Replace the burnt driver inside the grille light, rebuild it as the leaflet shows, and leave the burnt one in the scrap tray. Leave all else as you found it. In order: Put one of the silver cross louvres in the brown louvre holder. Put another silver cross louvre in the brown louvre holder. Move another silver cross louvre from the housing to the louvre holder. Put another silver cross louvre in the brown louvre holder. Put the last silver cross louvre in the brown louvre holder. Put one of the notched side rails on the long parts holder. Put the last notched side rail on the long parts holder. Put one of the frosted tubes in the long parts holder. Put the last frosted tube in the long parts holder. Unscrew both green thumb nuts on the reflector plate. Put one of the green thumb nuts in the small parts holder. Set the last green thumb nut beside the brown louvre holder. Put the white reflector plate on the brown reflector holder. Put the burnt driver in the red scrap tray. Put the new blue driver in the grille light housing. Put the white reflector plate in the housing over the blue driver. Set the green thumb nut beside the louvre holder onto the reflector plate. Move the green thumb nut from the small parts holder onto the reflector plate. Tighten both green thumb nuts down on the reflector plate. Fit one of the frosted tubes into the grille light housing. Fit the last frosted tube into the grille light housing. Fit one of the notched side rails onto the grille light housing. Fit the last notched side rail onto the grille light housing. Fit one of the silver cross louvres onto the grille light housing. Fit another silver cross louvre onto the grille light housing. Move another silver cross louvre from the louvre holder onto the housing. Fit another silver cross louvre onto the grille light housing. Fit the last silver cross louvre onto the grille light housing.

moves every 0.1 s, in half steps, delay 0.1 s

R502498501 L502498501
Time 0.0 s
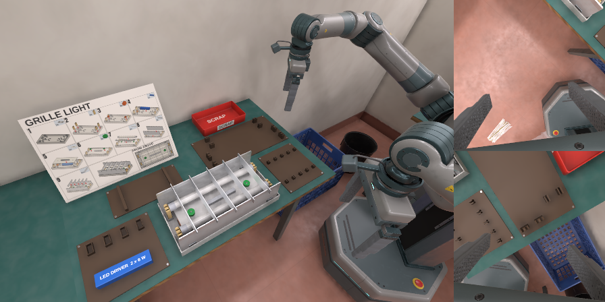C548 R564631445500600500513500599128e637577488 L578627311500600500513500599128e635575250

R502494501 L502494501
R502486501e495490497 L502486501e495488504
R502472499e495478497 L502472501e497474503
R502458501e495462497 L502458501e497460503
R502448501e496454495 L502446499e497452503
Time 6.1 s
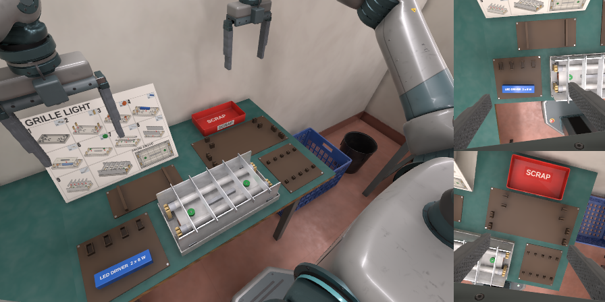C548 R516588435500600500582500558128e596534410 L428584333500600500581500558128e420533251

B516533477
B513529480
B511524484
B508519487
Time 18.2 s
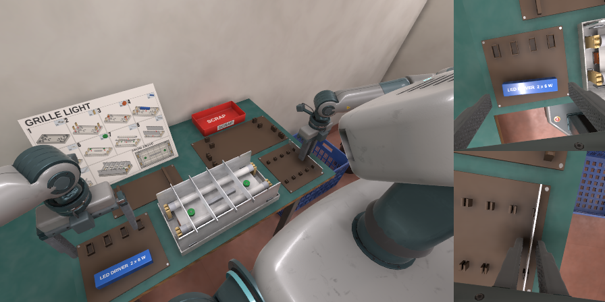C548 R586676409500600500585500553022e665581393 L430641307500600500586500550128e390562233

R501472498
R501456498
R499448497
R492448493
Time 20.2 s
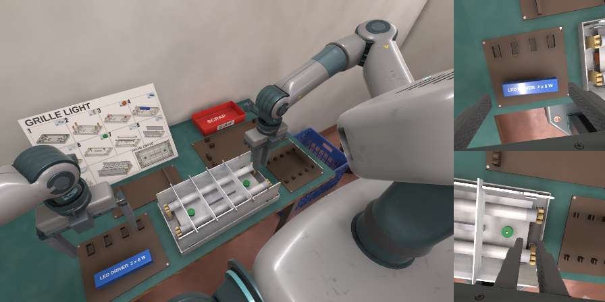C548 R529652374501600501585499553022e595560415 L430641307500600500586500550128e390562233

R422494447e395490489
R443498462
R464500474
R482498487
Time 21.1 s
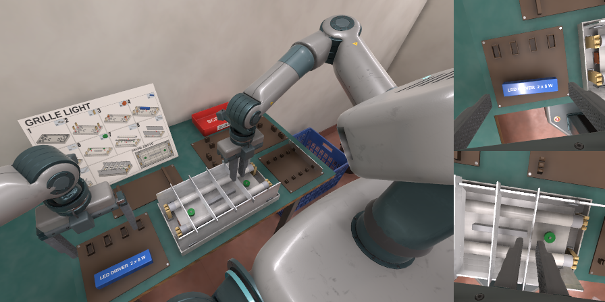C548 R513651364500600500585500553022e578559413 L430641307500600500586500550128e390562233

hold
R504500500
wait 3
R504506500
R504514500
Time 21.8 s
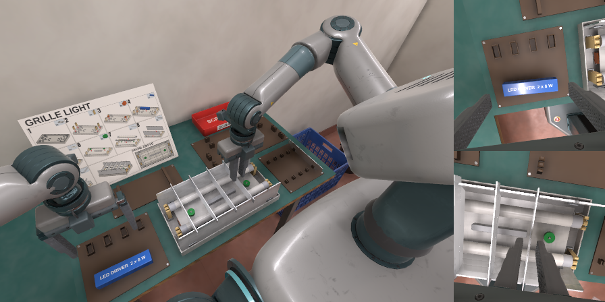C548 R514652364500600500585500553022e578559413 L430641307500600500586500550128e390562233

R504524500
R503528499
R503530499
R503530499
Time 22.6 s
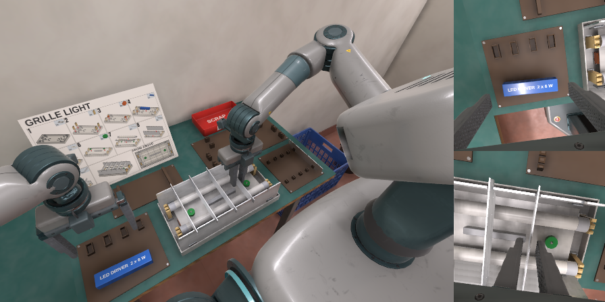C548 R514660365500600500585500553022e577565414 L430641307500600500586500550128e390562233

hold
R503498499500500500478
hold
hold
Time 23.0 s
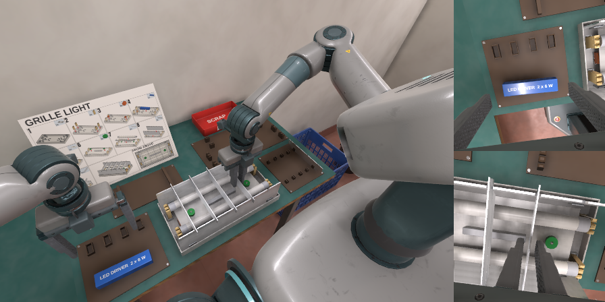C548 R514660365500600500585500553001e577565414 L430641307500600500586500550128e390562233

hold
R503490499
R503476499
R503460499e507470495
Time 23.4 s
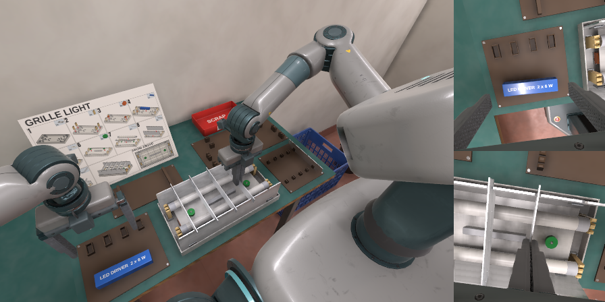C548 R514659365500600500585500553001e577564414 L430641307500600500586500550128e390562233

R503446499e511460493
R506444501e517460494
R515454506
R531468518
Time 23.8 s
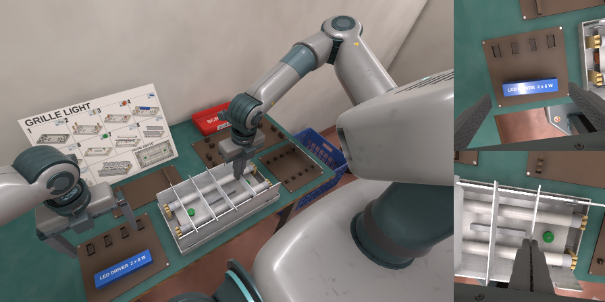C548 R515650365500600500585500553001e580558413 L430641307500600500586500550128e390562233

R553482531
R573492545
R592500556e620512508
R603508562e635516503
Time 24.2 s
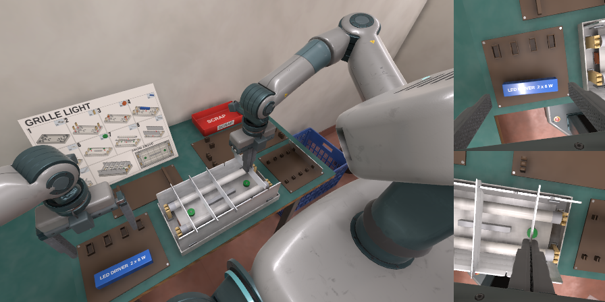C548 R526648372500600500585500553001e596558414 L430641307500600500586500550128e390562233

R606514564e644522496
R608522565e642532488
R606532564e640540482
R608542565e635546475
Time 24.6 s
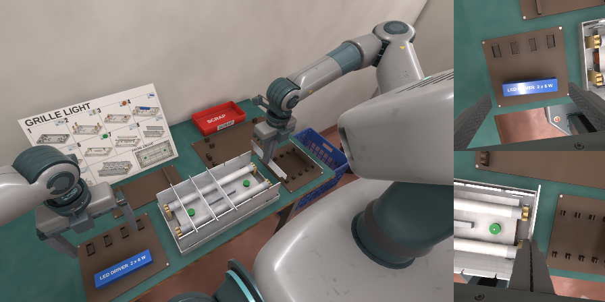C548 R547652385500600500585501553001e622563413 L430641307500600500586500550128e390562233

R608548565e630548467
R608552565e625548460
R608552565e618546453
R601550561e607542452
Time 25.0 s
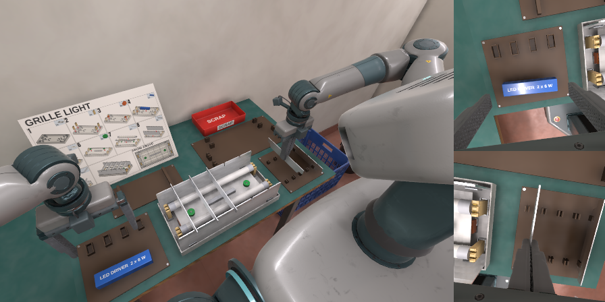C548 R563661395500600500585501553001e645572406 L430641307500600500586500550128e390562233

R590548555e589534455
R574542543
R552532530
R529520517
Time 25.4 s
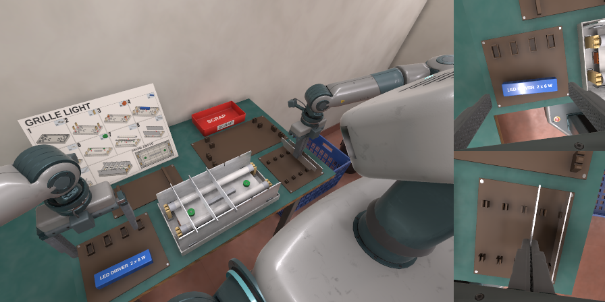C548 R577669404500600499585500553001e658577398 L430641307500600500586500550128e390562233

hold
hold
R501498498
hold
hold
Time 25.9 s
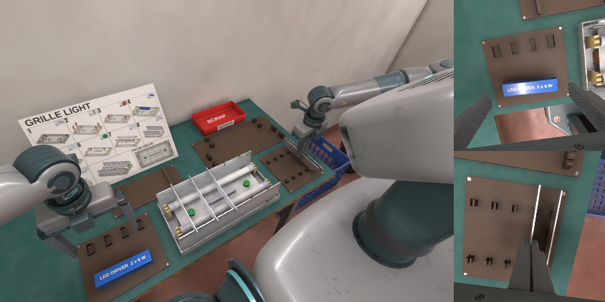C548 R579670405500600500585500553001e660578397 L430641307500600500586500550128e390562233

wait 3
R498498499
hold
hold
R501498498
hold
hold
R502504497
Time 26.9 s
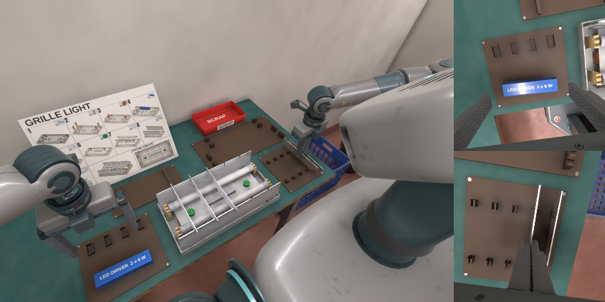C548 R578670405500600500585500553001e659578398 L430641307500600500586500550128e390562233

R502510497
R504518498
R503520499
R501522498
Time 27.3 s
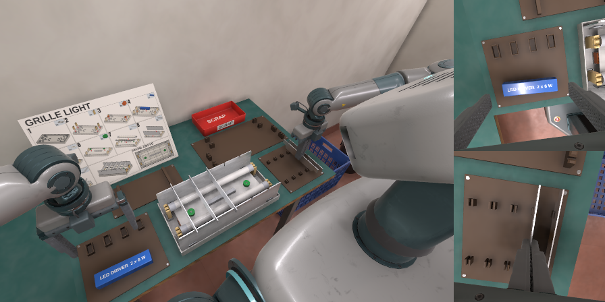C548 R579673405500600500585500553001e659579398 L430641307500600500586500550128e390562233

R501522498
R501518498
R501512498502500501521
hold
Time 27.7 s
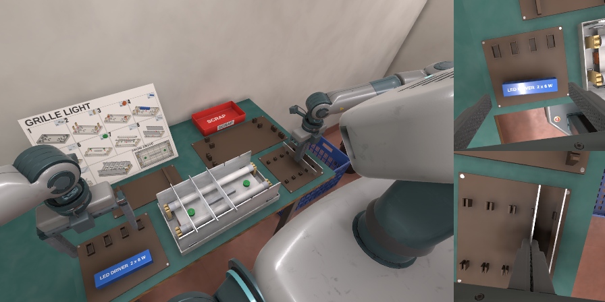C548 R579676405500600500585500553006e658580398 L430641307500600500586500550128e390562233

hold
R501498498
R501496498
R500486500
R501472498
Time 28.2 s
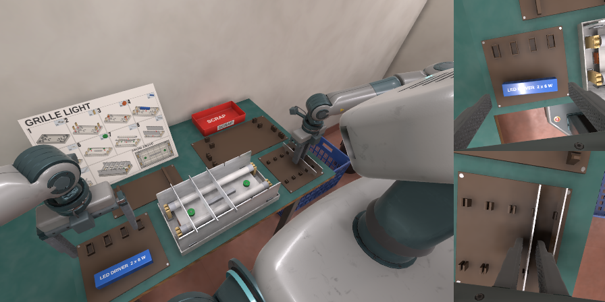C548 R579676405500600501585500553022e659580398 L430641307500600500586500550128e390562233

R501456498
R499446497
R491446495
R480454486
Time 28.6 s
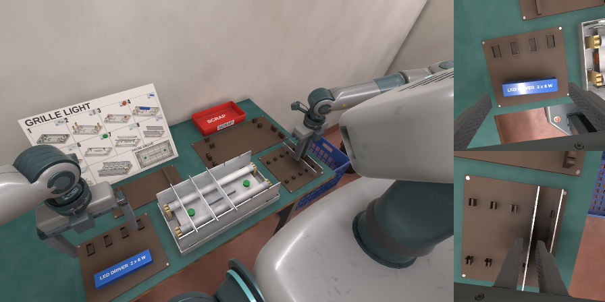C548 R579669405500600501585500553022e660578397 L430641307500600500586500550128e390562233

R456462472e459472527
R435468457e435468540
R414470445e407464552
R400472434e381466557
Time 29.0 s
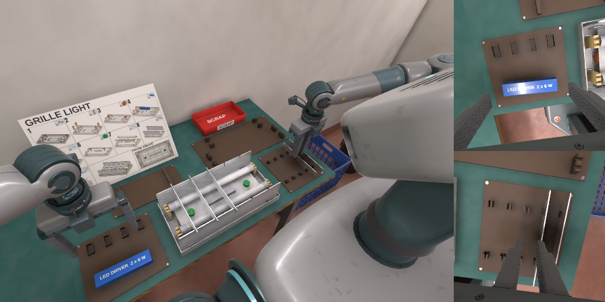C548 R570662400500600501585500553022e650573403 L430641307500600500586500550128e390562233

R391474429e369464558
R388476425497500501500e359468552
R390478426e355472542
R390478426e351474533
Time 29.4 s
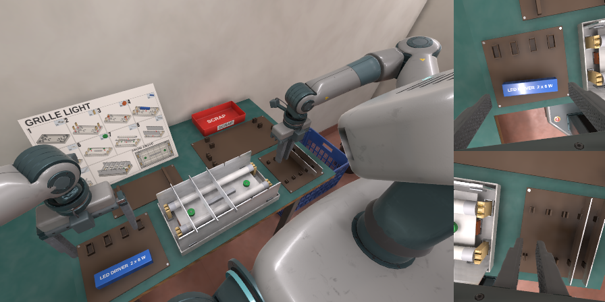C548 R551658388500600501585499553022e626567412 L430641307500600500586500550128e390562233

R389478428e350476523
R387478427e344480513
R390480426e347480503
R390482426e349480493
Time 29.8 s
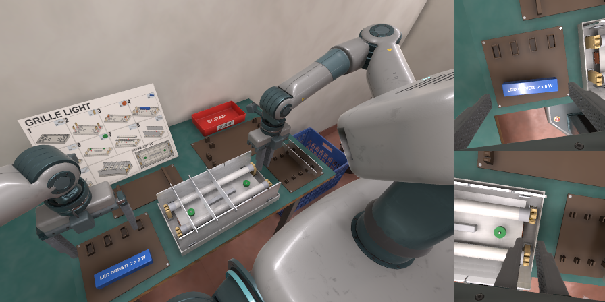C548 R531654375500600500585499553022e598562415 L430641307500600500586500550128e390562233

R392484427
R391486429
R401490435
R415494443
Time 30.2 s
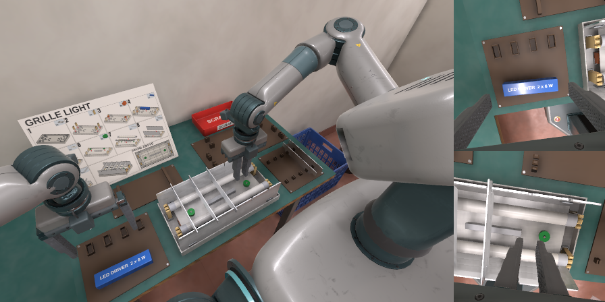C548 R511652363501600500585499553022e572560412 L430641307500600500586500550128e390562233

R439496457e424496476
R461498472e450498482
R480500486
hold
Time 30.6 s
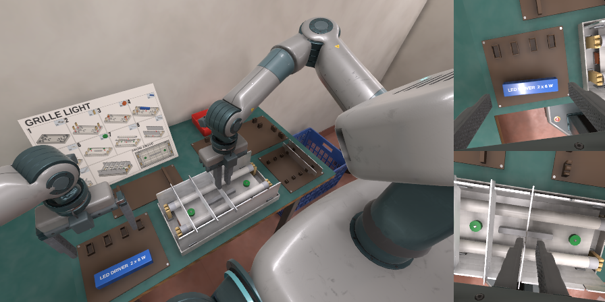C548 R500651356500600500585499553022e562559408 L430641307500600500586500550128e390562233

hold
hold
R503498499
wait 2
R504498500
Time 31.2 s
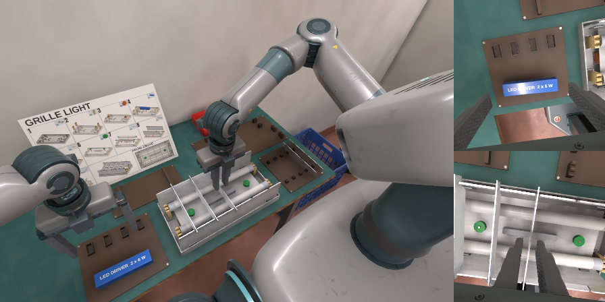C548 R500651355500600500585500553022e561560409 L430641307500600500586500550128e390562233

hold
hold
hold
R503506499
R503514499
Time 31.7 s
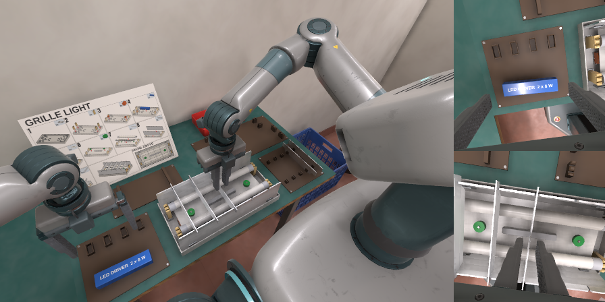C548 R500652356500600500585500553022e562560409 L430641307500600500586500550128e390562233

R503524499
R503530499
R503532499
R503530499
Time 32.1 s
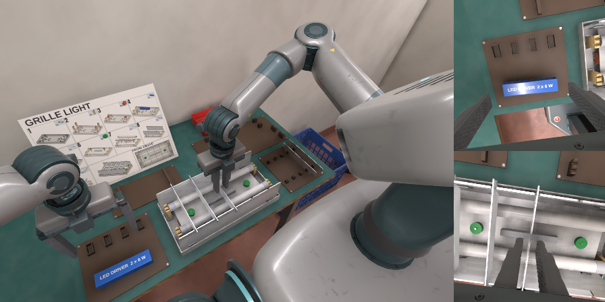C548 R500657356500600500585500553022e561563409 L430641307500600500586500550128e390562233

R503522499
R503514499
hold
hold
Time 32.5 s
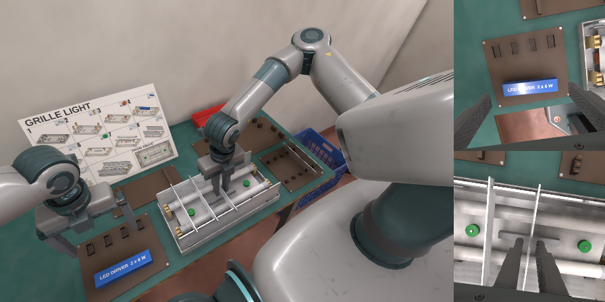C548 R500660356500600500585500553022e560566409 L430641307500600500586500550128e390562233

hold
R503498499500498500478
hold
hold
hold
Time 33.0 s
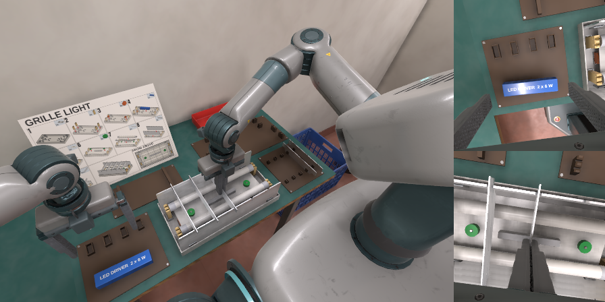C548 R500660356500600500584500554001e560566409 L430641307500600500586500550128e390562233

R503490499
R503478499
R503460499
R503444499
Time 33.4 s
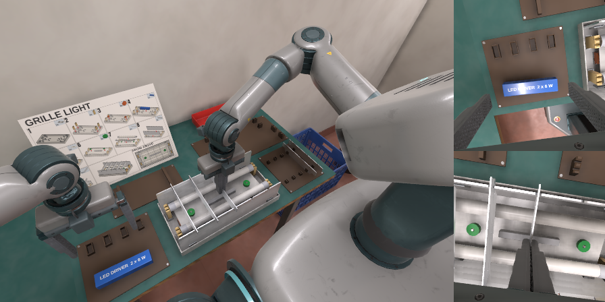C548 R500657356500600500584500554001e561564409 L430641307500600500586500550128e390562233

R508442502e515458495
R514450508e523466500
R531466518e538476506
R550476529
